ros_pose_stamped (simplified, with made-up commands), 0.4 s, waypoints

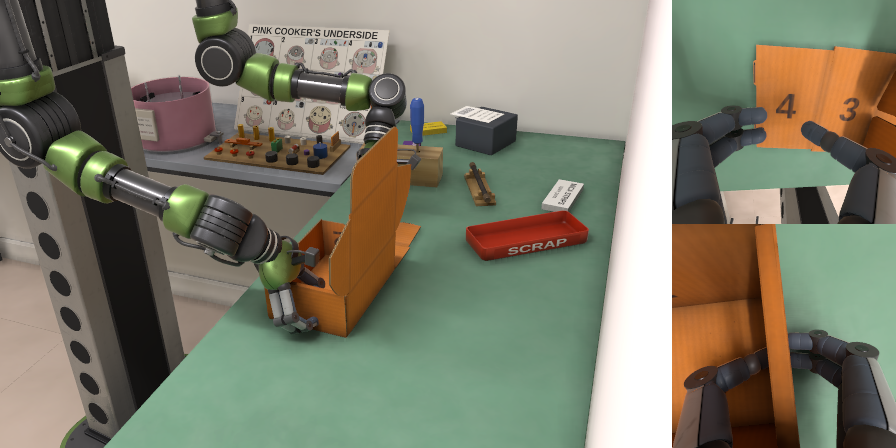R 510 -102 10, 47 2 -88, 7 -100 2, 4, tips 0 -11 128, 12 10 130, -12 10 131. L 457 243 37, 8 -7 -99, 9 -99 7, 33, tips 0 26 130, 12 -25 131, -12 -25 130. Base. Camera 1039 -850 696, -47 74 -48, 86 51 -5
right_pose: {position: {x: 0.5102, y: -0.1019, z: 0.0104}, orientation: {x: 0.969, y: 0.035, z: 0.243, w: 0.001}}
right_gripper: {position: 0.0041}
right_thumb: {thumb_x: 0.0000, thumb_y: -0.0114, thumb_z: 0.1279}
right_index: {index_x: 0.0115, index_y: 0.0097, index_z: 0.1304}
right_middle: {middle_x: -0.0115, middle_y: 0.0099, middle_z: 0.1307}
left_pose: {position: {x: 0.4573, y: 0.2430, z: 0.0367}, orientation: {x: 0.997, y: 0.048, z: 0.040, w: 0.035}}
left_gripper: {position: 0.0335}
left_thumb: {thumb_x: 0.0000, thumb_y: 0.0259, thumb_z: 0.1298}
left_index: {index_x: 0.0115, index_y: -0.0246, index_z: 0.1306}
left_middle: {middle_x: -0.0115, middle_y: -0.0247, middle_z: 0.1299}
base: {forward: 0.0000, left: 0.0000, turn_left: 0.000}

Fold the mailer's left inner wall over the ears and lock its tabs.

right_pose: {position: {x: 0.5096, y: -0.1018, z: 0.0004}, orientation: {x: 0.966, y: 0.037, z: 0.256, w: -0.002}}
right_gripper: {position: 0.0000}
right_thumb: {thumb_x: 0.0000, thumb_y: -0.0050, thumb_z: 0.1244}
right_index: {index_x: 0.0115, index_y: 0.0019, index_z: 0.1265}
right_middle: {middle_x: -0.0115, middle_y: 0.0028, middle_z: 0.1272}
left_pose: {position: {x: 0.4626, y: 0.2617, z: 0.0129}, orientation: {x: 0.995, y: 0.044, z: 0.013, w: 0.092}}
left_gripper: {position: 0.0334}
left_thumb: {thumb_x: 0.0000, thumb_y: 0.0262, thumb_z: 0.1302}
left_index: {index_x: 0.0115, index_y: -0.0251, index_z: 0.1310}
left_middle: {middle_x: -0.0115, middle_y: -0.0246, middle_z: 0.1308}
base: {forward: 0.0000, left: -0.0001, turn_left: 0.000}
